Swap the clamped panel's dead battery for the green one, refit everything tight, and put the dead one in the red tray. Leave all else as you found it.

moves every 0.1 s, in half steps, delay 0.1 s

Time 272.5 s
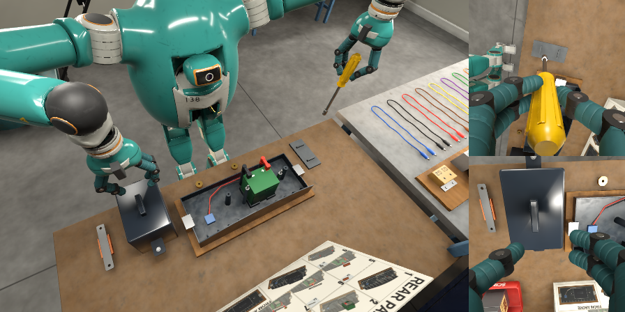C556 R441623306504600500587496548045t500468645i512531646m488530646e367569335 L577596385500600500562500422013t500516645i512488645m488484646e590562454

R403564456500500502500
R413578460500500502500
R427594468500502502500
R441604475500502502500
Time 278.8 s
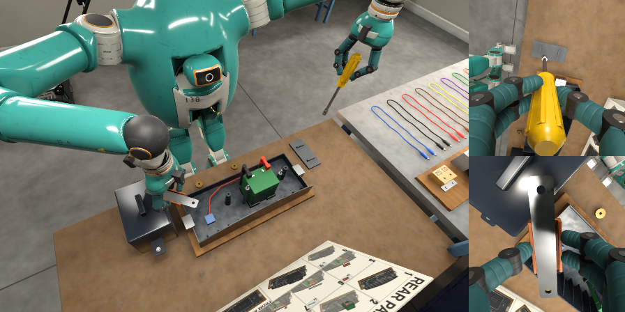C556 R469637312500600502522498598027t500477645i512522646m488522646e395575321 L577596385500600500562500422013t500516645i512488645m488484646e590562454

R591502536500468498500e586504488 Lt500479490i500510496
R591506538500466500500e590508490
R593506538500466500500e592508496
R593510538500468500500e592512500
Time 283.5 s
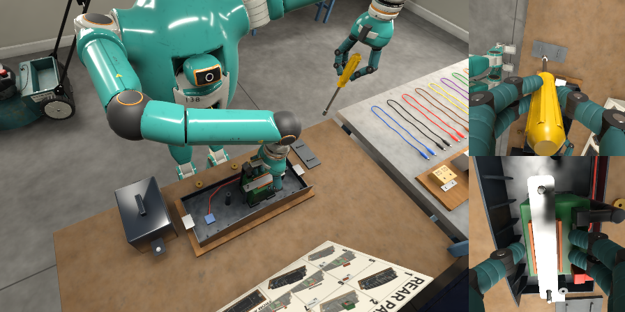C556 R526651332499600502454498589043t500469645i512530647m488530647e452587328 L577596385500600500562500422013t500516645i512488645m488484646e590562454

R500470500
R498466504500506500500t500504500i500496500m500496500
R486452520500528500500t500502500i500497500m500498500
R473440541500552500500t500506499i500495499m500495499e476454495
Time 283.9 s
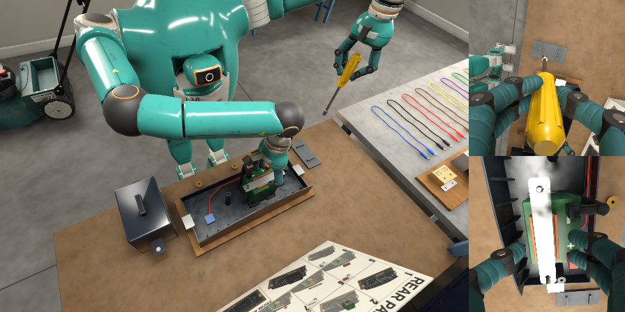C556 R525643334500600502462498592039t500471645i512528647m488528647e450582328 L577596385500600500562500422013t500516645i512488645m488484646e590562454

R457454563500568500500t500501500i500499500m500499500e466454491
R446482579502574500500t500504499i500496499m500496499e462468489
R442516583502574502500t500499501i500500501m500501500e468486489
R446540577502574502500t500500501i500501500m500500501e478498490
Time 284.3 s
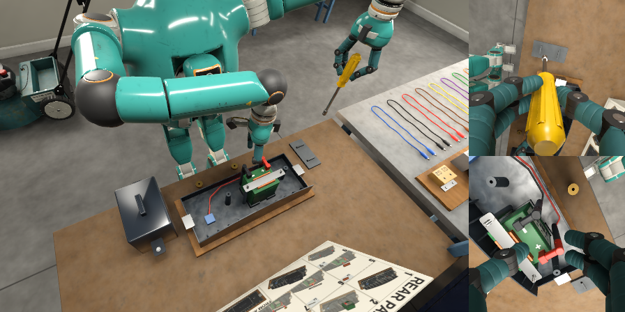C556 R514638350501600501514498599034t500474645i512525646m488525646e442575325 L577596385500600500562500422013t500516645i512488645m488484646e590561454

R453568565502574500500t500499501i500501500m500501501e488516490
R465584553502574500500e498530492
R475590539502572500500e506538496
R483594526502570500500e510546498
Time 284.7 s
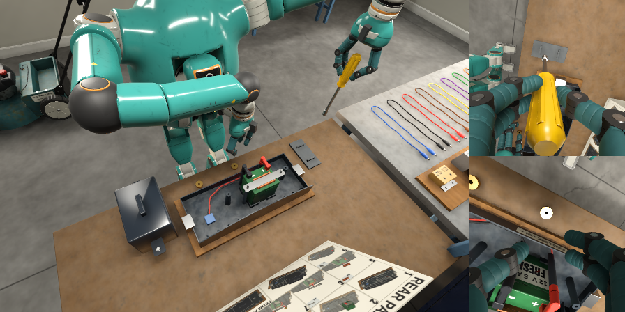C556 R507653361502600501559498581036t500473646i512526646m488527647e441578324 L577596385500600500562500422013t500516645i512488645m488484646e590562454

R490590514502564500500e512548500
R494576508500554500500
R496546504500532500500
hold
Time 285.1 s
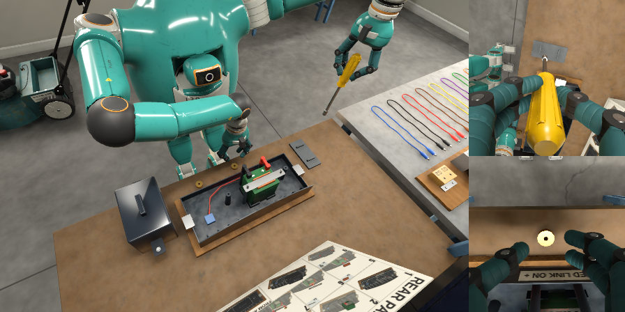C556 R504671364502600501588498547036t500473646i512526646m488527647e444589324 L577596385500600500562500422013t500516645i512488645m488484646e590562454

R500500500500502500500
hold
hold
R504534488500484500500t500501500m500498500
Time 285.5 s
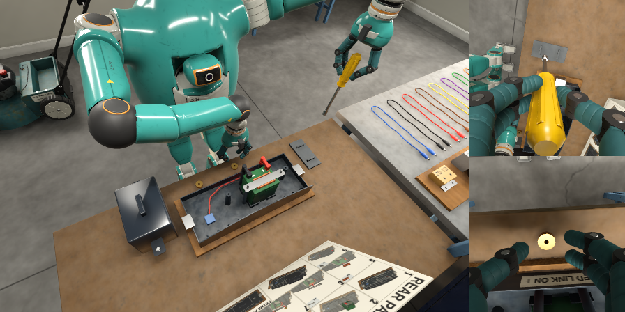C556 R504672364502600501588498547036t500473646i512526646m488527647e444589324 L577596385500600500562500422013t500516645i512488645m488484646e590562454

R506564480500470500500i500499500
R504558486500478500500m500499500
R502532494500492498500t500504500i500496500m500495500
R500512500t500505500i500495500m500494500
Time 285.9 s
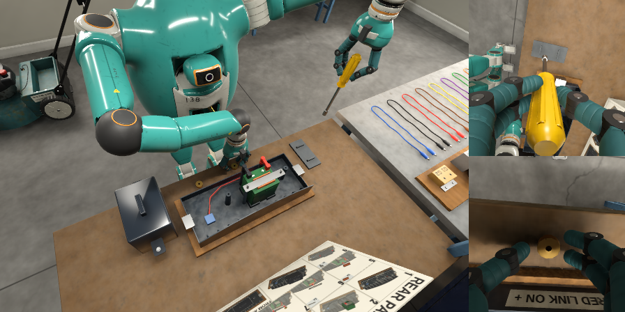C556 R505682361502600501581498559033t500474646i512524646m488524647e444596324 L577596385500600500562500422013t500516645i512488645m488484646e590562454

Rt500505500
Rt500505500i500495500m500494500
Rt500505500i500495500
Rt500501500i500499500m500498500
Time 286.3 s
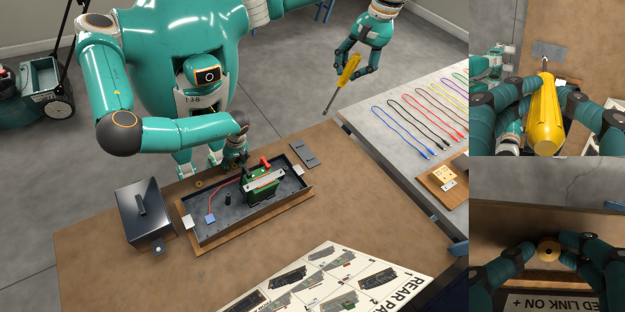C556 R505683361502600501581497559020t500481646i512519646m488518647e444597324 L577596385500600500562500422013t500516645i512488645m488484646e590562454

R500500500t500509497i500494498m500493497
Rt500515494i500490496m500487495
Rt500509496i500494498m500492497
Rt500507497i500497499
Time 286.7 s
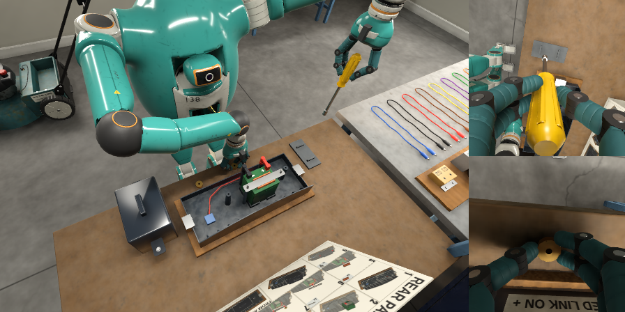C556 R505683361502600501581497559014t500484645i512515645m488517646e444597324 L577596385500600500562500422013t500516645i512488645m488484646e590562454

Rt500507497i500496499m500491497
Rt500509497i500495499m500490497
hold
Rt500510497
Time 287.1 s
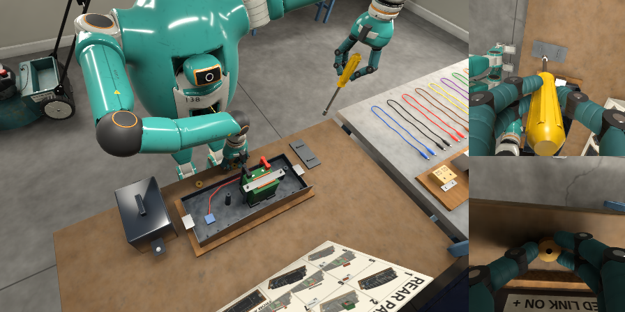C556 R505683361502600501581497559014t500484645i512515646m488516646e444597324 L577596385500600500562500422013t500516645i512488645m488484646e590562454

R500492500t500509497i500495498
R500484500t500508497m500491497
R500482500t500507498i500496499m500492498
R500478500500494500500t500506498i500498499m500493498
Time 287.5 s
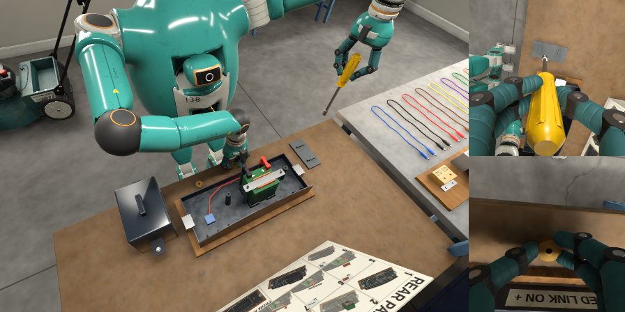C556 R505680361502600502581497559014t500484645i512515645m488516647e444595324 L577596385500600500562500422013t500516645i512488645m488484646e590562454

R502452496500464500500t500505498
R506426494500432500500i500499500m500494498
R510412494500414500500t500504499
R512410492500410502500e500444504
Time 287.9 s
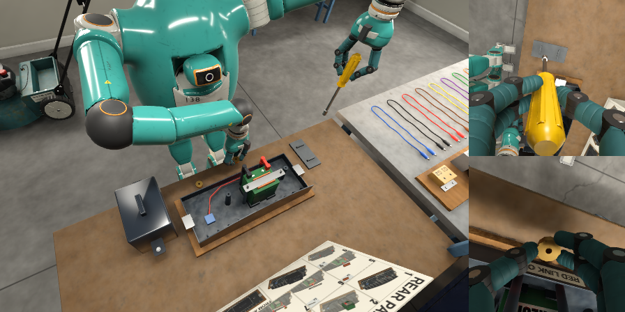C556 R506666360502600502548497588015t500483645i512516646m488517647e442587324 L577596385500600500562500422013t500516645i512488645m488484646e590562454

R520410486500408502500t500506498i500497499m500493498e502448508
R526414483500408500500t500506498m500494498
R538418477500406500500t500505498i500498499m500495498
R545428471500406500500t500504498i500499499
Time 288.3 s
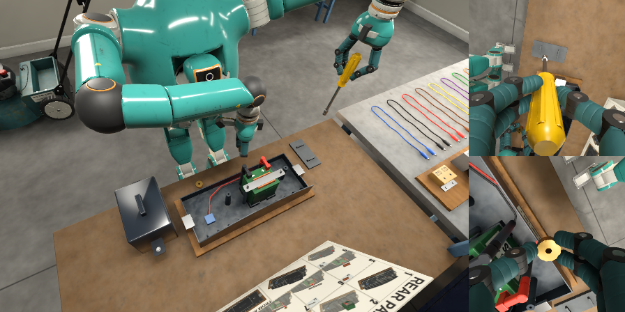C556 R512647356500600503481497598015t500483645i512515646m488517647e444578326 L577596385500600500562500422013t500516645i512488645m488484646e590561454

R559440465500406500500t500503499
R567458457498408500500t500504499i500499500e549494525
R575478452498406500500t500507497i500497499m500493497e559502531
R579494450498408500500t500510496i500495499m500491497e563516537
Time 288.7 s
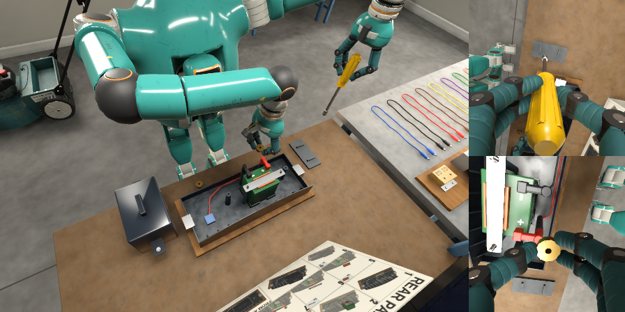C556 R526637347498600502422497562016t500483645i512515645m488516647e454577331 L577596385500600500562500422013t500516645i512488645m488484646e590562454

R577510452498408498500e565524543
R569520457498414498500i500494498m500490497e561526547
R541518473498448498500t500510497e539518531
R514510492498482498500t500509497e512508508
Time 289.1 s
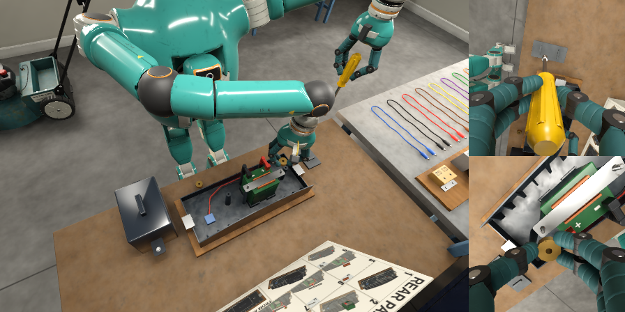C556 R539639339497600501401497513014t500484645i512515646m488516646e465581338 L577596385500600500562500422013t500516645i512488645m488484646e590561455

Rt500507498i500496499m500492498
Rt500505498i500498499m500494498
Rt500504499i500499500m500495499
R500508500t500503499m500496499
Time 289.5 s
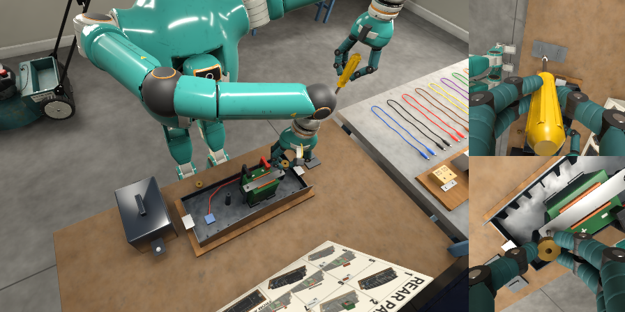C556 R540640339498600500400498510015t500483645i512515646m488516647e466582339 L577596385500600500562500422013t500516645i512488645m488484646e590561454

R500518498i500499500
R498522498t500503499i500499500
R498520500t500502499i500500499m500497499
R498516500
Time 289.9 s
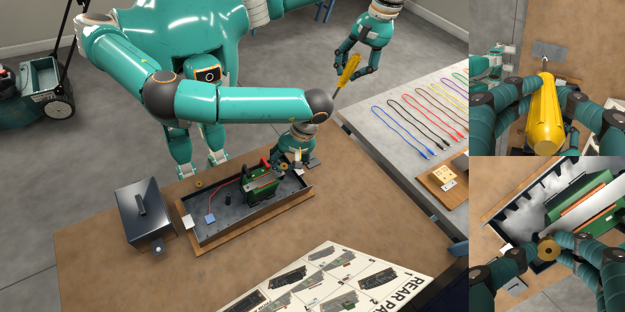C556 R540644339498600500400498510016t500483645i512515646m488517647e466584339 L577596385500600500562500422013t500516645i512488645m488484646e590562454

R500512500
R500510500t500504499i500499500m500495498
R500510500t500506498i500497500m500493498
R500514500t500508497i500496499m500493497
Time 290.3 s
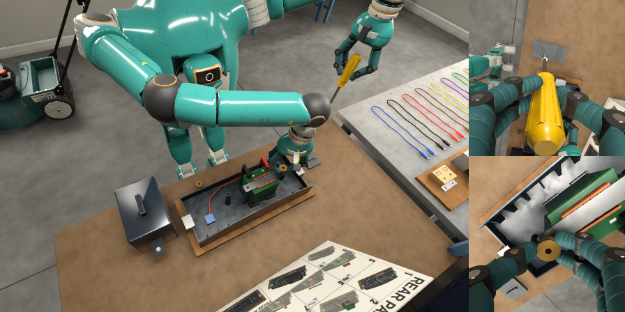C556 R540647339498600500400498510016t500483645i512516646m488516647e466586339 L577596385500600500562500422013t500516645i512488645m488484646e590561454

R500516500t500508497i500495498m500492497
R500510500i500495499
Rt500506498i500496499m500493498
Rt500507498i500495499m500492498
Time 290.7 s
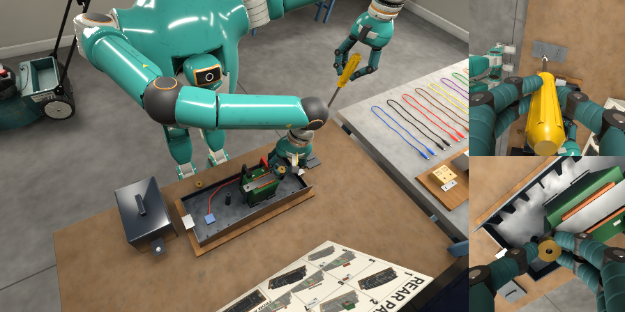C556 R539649339498600500400498510014t500484645i512515645m488516646e466587338 L577596385500600500562500422013t500516645i512488645m488484646e590561454

Rt500508497m500491497
R502502498500508500500t500509497i500493498m500490497
R502502498500548500500t500514494i500490496m500487495
R500502498500594500500m500486495e500494500
R500502498500616500500t500513495
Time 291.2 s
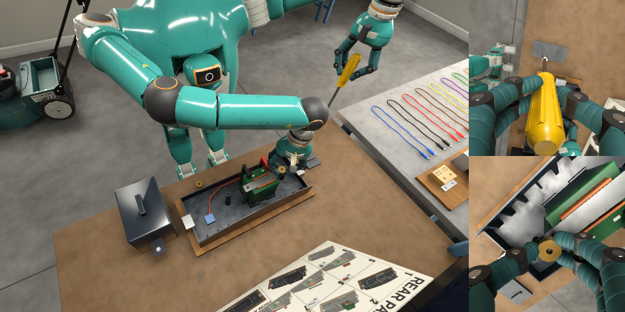C556 R540649338498600501406498534013t500485645i512515645m488516647e466587339 L577596386500600500562500422013t500516645i512488645m488484646e590562454

R500502498500620500500
R498502498500620498500e492494494
R498502500500620498500
R498502500500620500500
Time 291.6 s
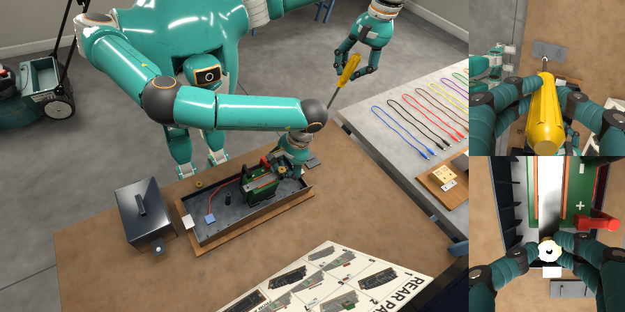C556 R539649338499600502468498595013t500484645i512514645m488515646e465585338 L577596386500600500562500422013t500516645i512488645m488484646e590561455

R498502500500618500500e492490492
R498502502500620498500
R498502502500620498500e492488496
R498502502500618500500t500513495i500492497m500488496
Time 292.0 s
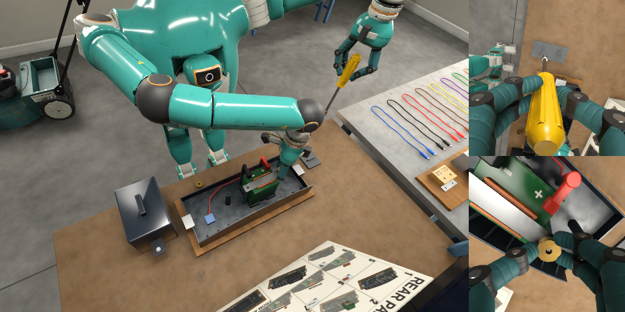C556 R539649338501600502544498590013t500484645i512514645m488515646e463584336 L577597385500600500562500422013t500516645i512488645m488484646e590562454

R498502502502618500500e498486502
R500502504502620500500
R500502504500620500500
R500502504500618500500e502486502
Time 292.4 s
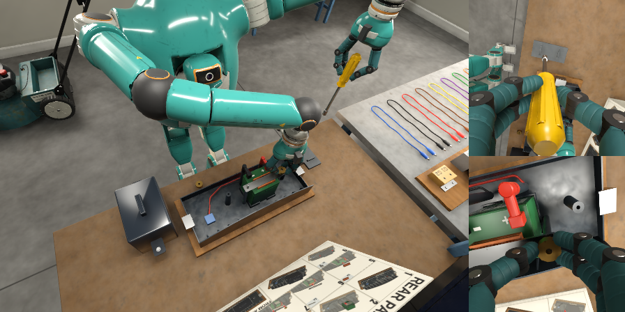C556 R538649339502600500600498510013t500484645i512514645m488515647e463581337 L577596385500600500562500422013t500516645i512488645m488484646e590561454

R500502504500618500500
R502502504500618500500e506486508
R502502504500620498500t500512496m500488496
R502502502500620498500i500492498e508486512
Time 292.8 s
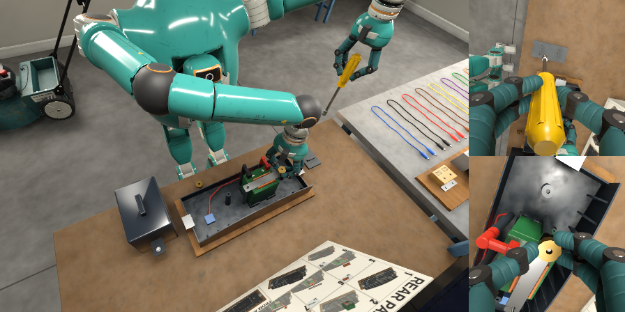C556 R539649339502600498570497428013t500484645i512514645m488515647e464578338 L577596385500600500562500422013t500516645i512488645m488484646e590562454

R502502502500618500500t500511496
R504502502500618500500m500489496
R504504500500620500500t500508497i500494498m500492497e512490514
R504502500500620500500t500503499i500498499m500497499
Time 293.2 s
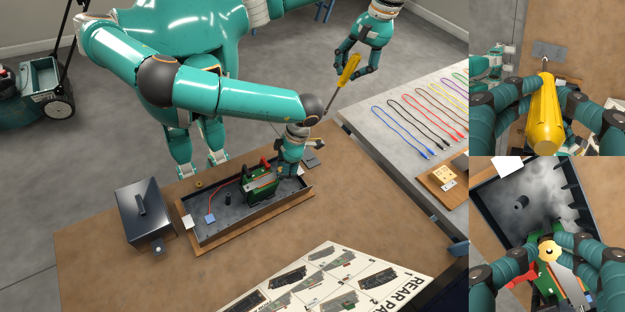C556 R539649339500600497487497401013t500484645i512515646m488516647e466575341 L577596385500600500562500422013t500516645i512488645m488484646e590562454

R502502500500602500500t500499500i500501500m500501500
R500502500500520500500t500498500i500502500m500502500
R498502502500430500500t500496500i500503500m500503500e494502494
R498500502500388500500t500496500i500504500m500504500
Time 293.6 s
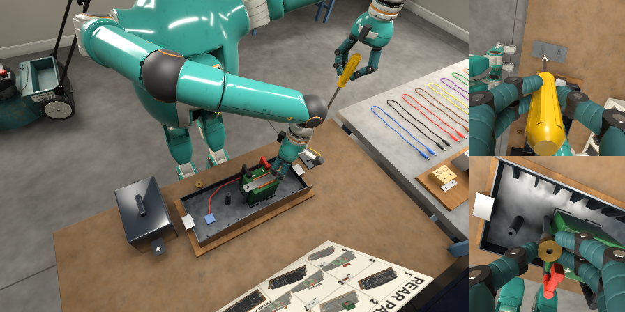C556 R539649339498600498451497413018t500483645i512517646m488518647e467575341 L577596385500600500562500422013t500516645i512488645m488484646e590562454

R498498502500382500500t500494500i500506500m500505500
R496500500502380500500i500506500e488508488
R496500498502380500500t500497500i500502501m500502500
R498500498500380500500
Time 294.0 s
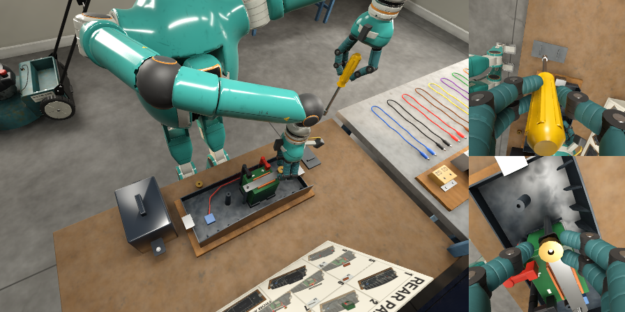C556 R539649340501600498537497407029t500477645i512523646m488523647e464577339 L577596386500600500562500422013t500516645i512488645m488484646e590561455

R498502498500382500500e494512490
R498500498500382500500
R498498496498380500500
R498500496500380502500
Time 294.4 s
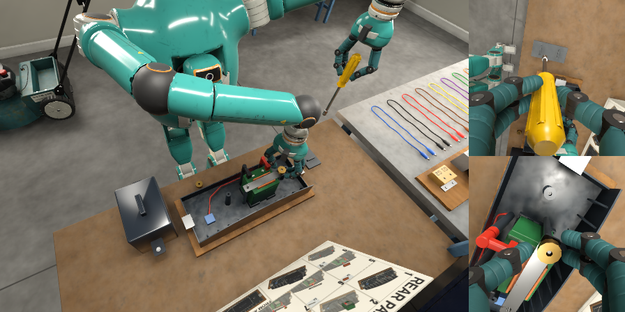C556 R539649339503600499596497471028t500477645i512522647m488523647e463580336 L577596386500600500562500422013t500516645i512488645m488484646e590561454

R498502496500382502500e500512498
R502502498500382500500
R502500498500380500500
R502500498500380500500e506510502
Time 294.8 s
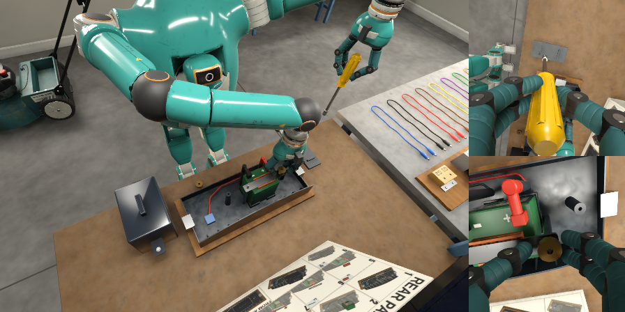C556 R538649339502600501583497556029t500476645i512522647m488523647e463584336 L577596385500600500562500422013t500516645i512488645m488484646e590561454

R502500498500380500500
R504500500500380500500
R504500500500382500500e510508508
R504500500498382500500
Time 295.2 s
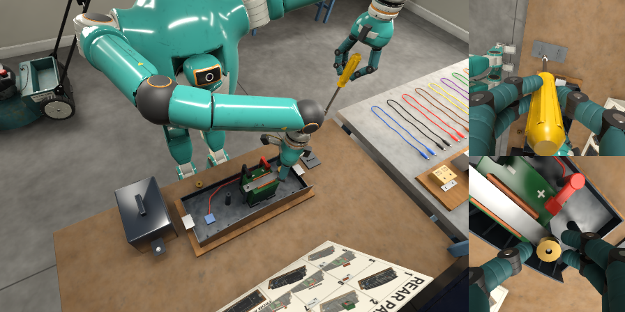C556 R539649338501600503518497598029t500476645i512522647m488523647e464585337 L577596385500600500562500422013t500516645i512488645m488484646e590562454

R504500500498382500500
R502502502500380502500e508504506
R502500502500380502500t500504501i500495500m500495500
R502500502500382500500t500504501m500494500
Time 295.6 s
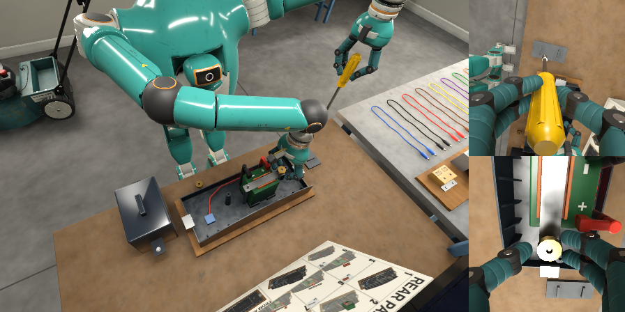C556 R539649338498600502426497567029t500476645i512522647m488523647e466587338 L577596385500600500562500422013t500516645i512488645m488484646e590562454

R502500502500390500500t500505500i500495500m500494500e502502502
R500500502500430500500t500502499i500499499m500498499
Rt500509497i500493498m500494498
Rt500516493i500486495m500488495
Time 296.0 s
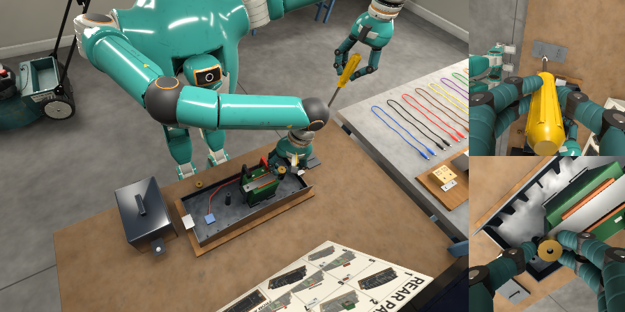C556 R540649339497600500400497510020t500481645i512519647m488518647e466587339 L577596385500600500562500422013t500516645i512488645m488484646e590562454

R502500500500500500500t500523488i500480492m500481492
Rt500520490m500483493
Rm500483493
R500498500500508500500t500519491i500481493m500483493
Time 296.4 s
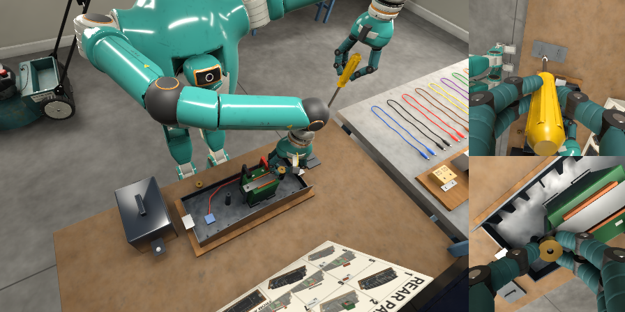C556 R540649339497600500400497509013t500486644i512516646m488515646e467587339 L577596385500600500562500422013t500516645i512488645m488484646e590562454

R500498498500550500500t500520491m500482493
R498498498500596498500t500520490i500481492e496494498
R498498498500616498500
R498498498500618500500
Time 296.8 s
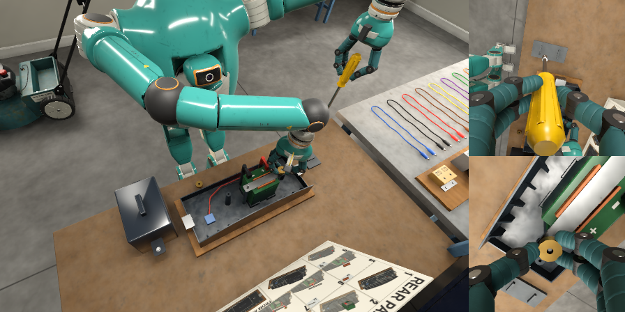C556 R540649339498600501410497544013t500485644i512516646m488515646e466587338 L577596385500600500562500422013t500516645i512488645m488484646e590562454

R498500500500620500500t500520491i500483493m500484493e494494494
R496500500500620500500t500519491
R496498502500620500500t500518492i500484494m500485494
R496500502500620500500i500485494m500486494e492488494
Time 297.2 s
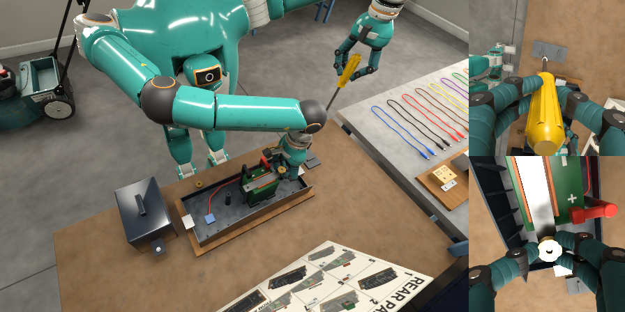C556 R539649338500600503490497599013t500485644i512516646m488515646e464586337 L577596385500600500562500422013t500516645i512488645m488484646e590562454

R496500502500620500500t500517492
R496500504500618500500t500517493i500486495m500487495
R496500504500618500500t500516493m500488495e494486498
R498500506500618498500i500487495
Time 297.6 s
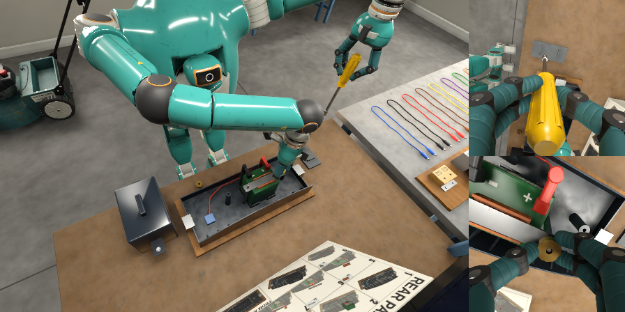C556 R539649338502600502571498570013t500484644i512515646m488515646e463583336 L577596385500600500562500422013t500516645i512488645m488484646e590562454

R498500506500620498500
R498500506502620500500e502486504
R500500506502620500500t500515493i500488495
R502500506500620500500
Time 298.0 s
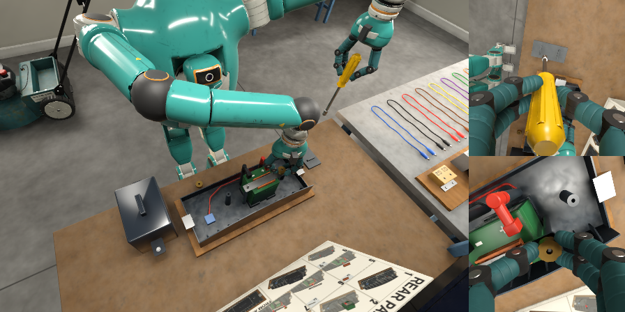C556 R538649339503600500599497487013t500485644i512516646m488515646e463580337 L577596385500600500562500422013t500516645i512488645m488484646e590561454

R502500506500618500500t500515494m500488496e508486510
R502500506500618500500
R504500504500618500500
R504500504500620500500e510486512
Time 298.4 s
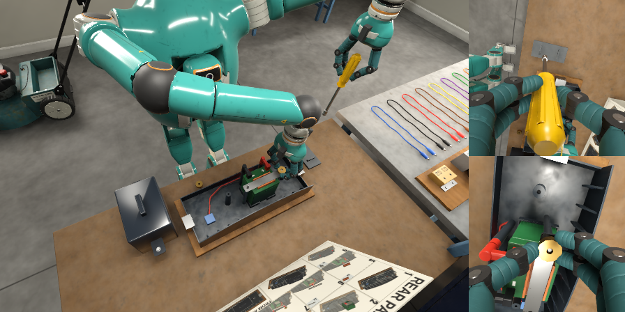C556 R539649339501600498552497415013t500485644i512516646m488515646e465578339 L577596385500600500562500422013t500516645i512488645m488484646e590562454

R504500502500620498500
R504500502500618498500t500510496i500490497m500491497
R504500500500618500500t500503499i500497499m500497499e512490516
R504500500500604500500t500499500i500501500m500501500
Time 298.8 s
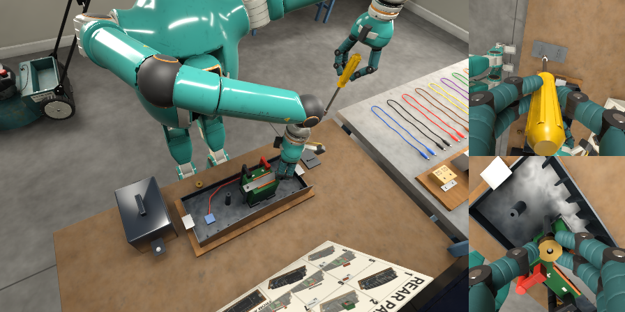C556 R539649340499600498466498406014t500485644i512516646m488516646e467575341 L577596385500600500562500422013t500516645i512488645m488484646e590562454

R502500500500520500500t500498500i500502500m500502500
R498500502500430500500t500497500i500502500m500503500
R498500500500390500500t500496500i500503500m500504500e490504490
R498498500500382500500t500495501i500504500m500505500
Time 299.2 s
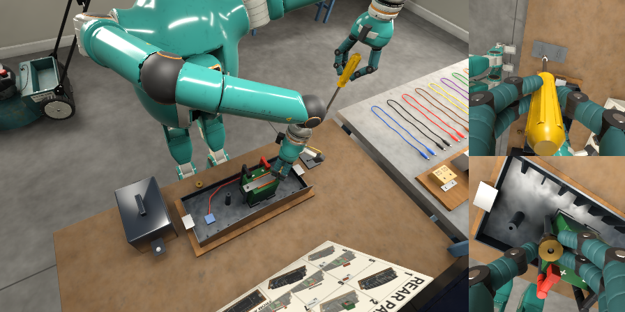C556 R539649340499600498471498404020t500482645i512520647m488519647e466576340 L577596385500600500562500422013t500516645i512488645m488484646e590562454

R498498500500380500500t500496501i500503500
R496500500500380500500t500497501m500502500e490510488
R496500498500382500500t500498500
R496500498500380500500
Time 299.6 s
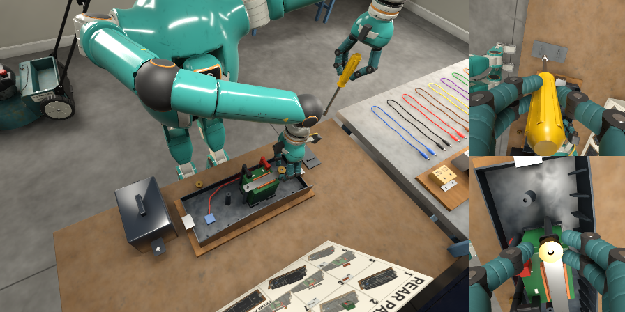C556 R539649340502600498556497418027t500478646i512523647m488523647e464578338 L577596385500600500562500422013t500516645i512488645m488484646e590561455

R498502498500380502500t500499500e494514490
R500500496500382500500
R498500492500382500500e496510494
R498498496500380500500t500499500e498510500
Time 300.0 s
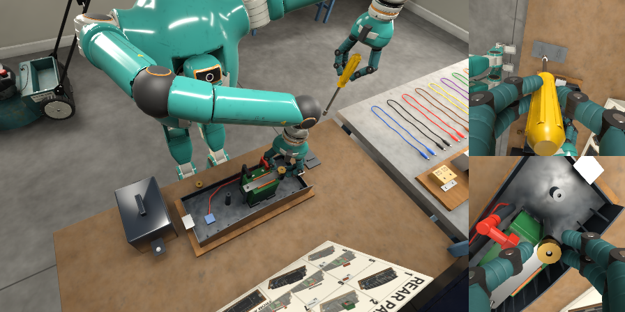C556 R538649339503600500600497493028t500477646i512523647m488523647e463581336 L577596385500600500562500422013t500516645i512488645m488484646e590562454

R500498498498380500500
R502502498498382500500
R502504498500382502500e506512502
R504500498500382502500
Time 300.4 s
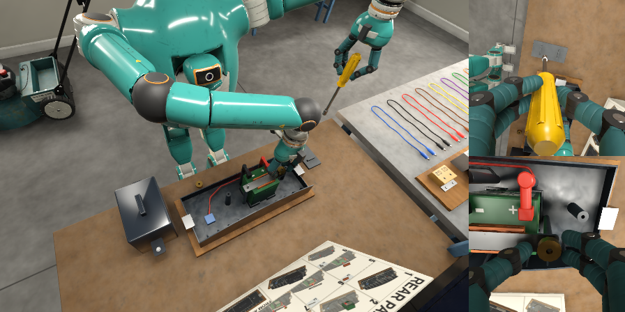C556 R538649339502600502568497574029t500476645i512523647m488523647e463584336 L577596385500600500562500422013t500516645i512488645m488484646e590562454

R504500500500382500500
R504500500500380500500e506506506
R502500500500380500500
R504498500500380500500
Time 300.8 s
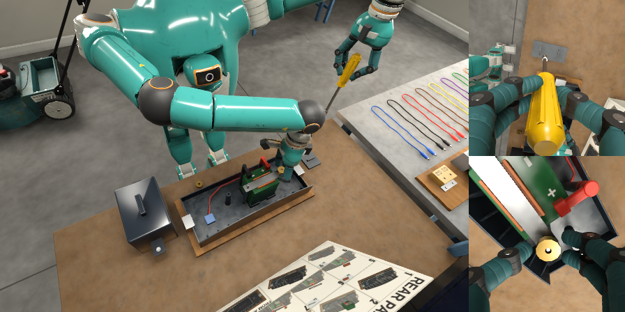C556 R539649338500600503484497599029t500476645i512523647m488523647e465586337 L577596385500600500562500422013t500516645i512488645m488484646e590562454

R502500502500382500500e508504508
R502500502498382500500t500504500i500495500m500495500
R502498502498382500500t500505500i500494500
R502502504500388500500t500505500m500495500e504502502
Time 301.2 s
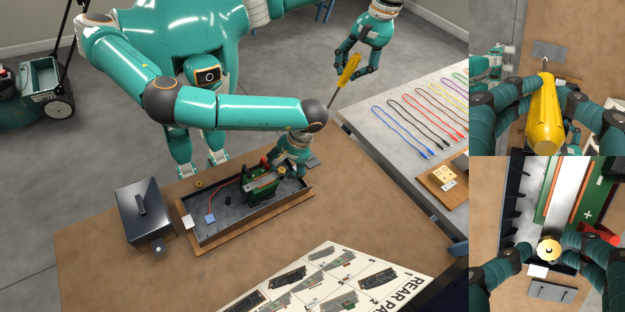C556 R540649338498600501419498559028t500477645i512522647m488522647e466587338 L577596385500600500562500422013t500516645i512488645m488484646e590561455

R502500502500430500500t500505500i500495500m500495500
R500500500500476500500t500509497i500492497m500493498
Rt500518492i500484494m500485494
hold
